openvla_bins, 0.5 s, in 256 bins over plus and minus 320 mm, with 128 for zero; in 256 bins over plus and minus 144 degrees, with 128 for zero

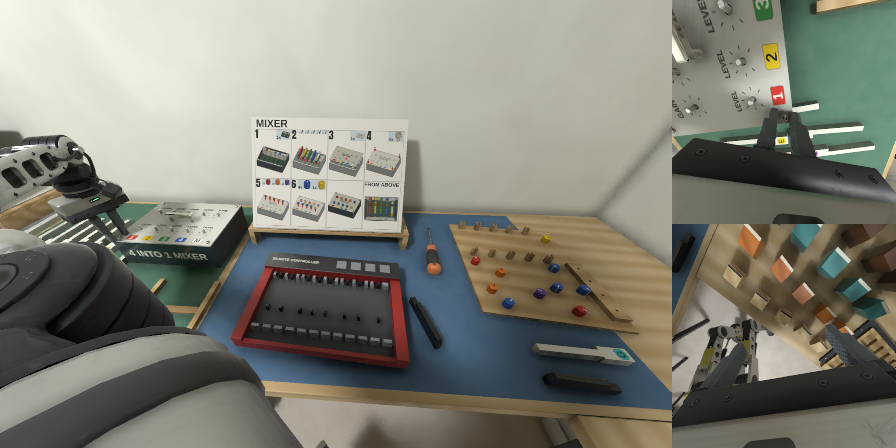R 475 264 7, 0 80 60, 77 39 -51, 110. L -555 25 567, 0 80 61, -43 55 -72, 18. Base. Head 40 37. Camera 462, 0 -80 -61

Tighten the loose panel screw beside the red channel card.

128 128 128 128 128 128 255 128 128 128 128 83 93 39 128 128 128 128 128
